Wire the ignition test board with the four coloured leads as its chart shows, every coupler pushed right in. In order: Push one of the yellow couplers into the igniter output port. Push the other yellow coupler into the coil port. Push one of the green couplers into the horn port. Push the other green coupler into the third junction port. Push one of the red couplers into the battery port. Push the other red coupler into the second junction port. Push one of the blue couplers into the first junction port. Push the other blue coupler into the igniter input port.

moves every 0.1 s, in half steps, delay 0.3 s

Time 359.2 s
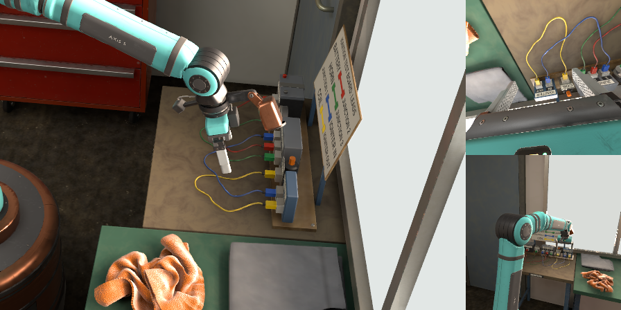C539 R524784600528596500501500600110

done
